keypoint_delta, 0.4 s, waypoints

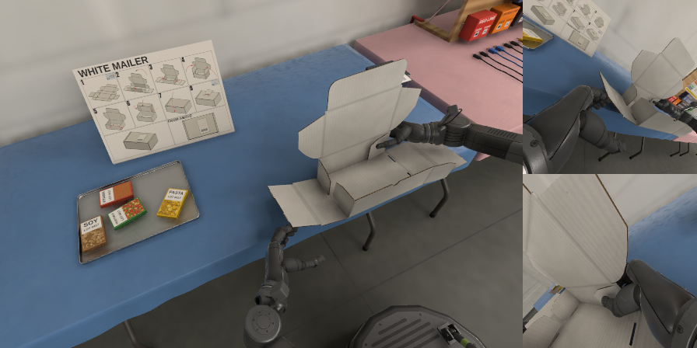R 310 637 626, -85 23 -47, -49 -4 87, 3, tips 14 33 123, 19 52 124, 4 50 125, -12 49 119, -28 88 110. L 67 643 307, 80 28 53, 54 3 -84, 81, tips 15 2 124, 20 -94 125, 4 -94 125, -12 -94 122, -27 -93 108. Base. Camera 1454, -5 77 63, 100 6 0

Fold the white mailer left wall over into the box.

R500503499498501504502502497t495527488i500489495m501484490r500499499l500501500 L502431546468565428542544436t500497500i501505500m500506500r500506500l500503501 B500500500
